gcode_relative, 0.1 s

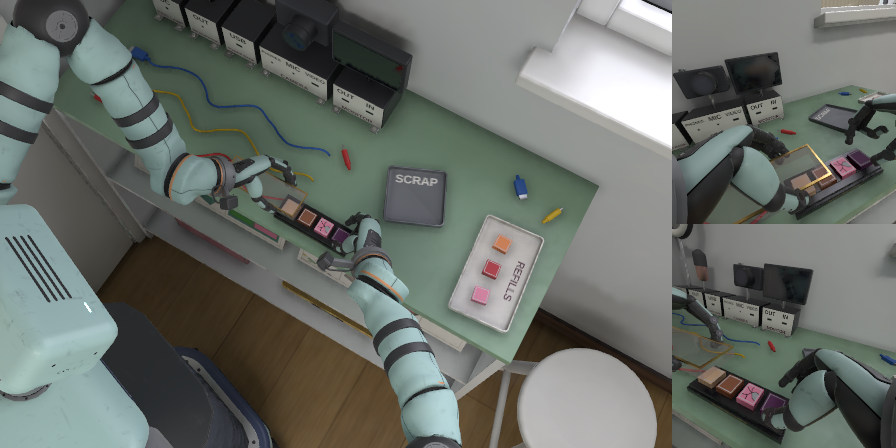R 541 -39 842, -17 56 -81, 96 29 0, 19, tips 13 17 105, 13 62 106, 5 37 62. L 504 80 864, 17 -56 -81, -96 -29 0, 45, tips 13 -10 105, 18 -67 105, 3 -68 106. Camera 245 -338 1989, 24 26 -93, 74 -67 0

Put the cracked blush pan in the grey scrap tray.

T1 G91 G1 X-1.3 Y5.0 Z0.9 A-0.5 B-0.2 C0.0 S15.8
T1 M100 (thumb) 0.2 -0.1 1.0
T1 M100 (index) 0.0 3.7 1.0
T2 G91 G1 X0.0 Y0.0 Z0.0 A0.0 B0.0 C0.0 S29.8
